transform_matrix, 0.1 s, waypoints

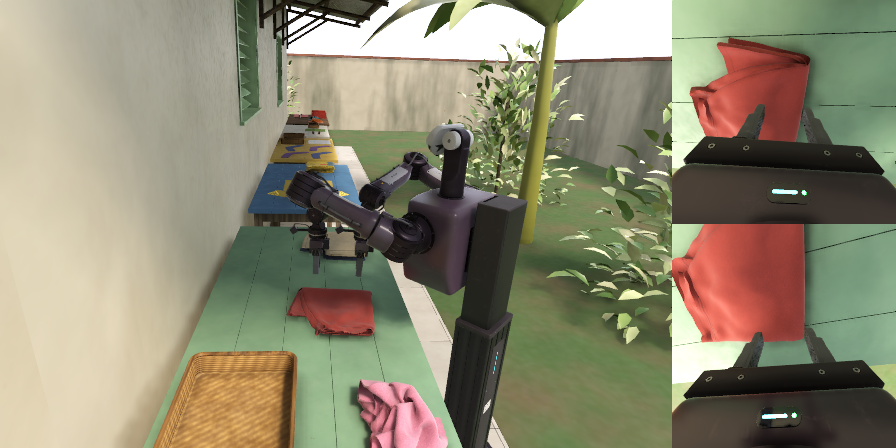R 355 61 930, -1 10 -99, 66 -75 -8, 60. L 472 165 930, -5 7 -100, 66 -75 -8, 55. Base. Camera -539 1134 1625, 65 -68 -35, -72 -70 3
right matrix: 0.754 0.657 -0.007 0.355 0.655 -0.749 0.101 0.061 0.061 -0.080 -0.995 0.930; gripper: 0.060
left matrix: 0.749 0.660 -0.053 0.472 0.662 -0.747 0.066 0.165 0.004 -0.084 -0.996 0.930; gripper: 0.055
base: 0.000 0.000 0.000

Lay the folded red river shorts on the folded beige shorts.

right matrix: 0.751 0.657 -0.055 0.358 0.658 -0.740 0.140 0.049 0.052 -0.141 -0.989 0.901; gripper: 0.045
left matrix: 0.747 0.660 -0.083 0.487 0.665 -0.737 0.124 0.165 0.021 -0.147 -0.989 0.901; gripper: 0.046
base: -0.001 0.001 0.000
